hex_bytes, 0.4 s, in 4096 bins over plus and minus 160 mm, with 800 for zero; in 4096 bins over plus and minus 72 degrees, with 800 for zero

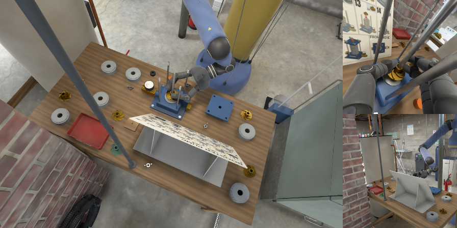R 53 790 475, -86 41 -31, -47 -37 80, 15, tips 0 -18 176, 15 23 178, -15 16 179. Base. Camera 900, 5 91 42, 100 -6 0

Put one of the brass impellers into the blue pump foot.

7437B285F800800800FF4800800800800800800800800800800800800
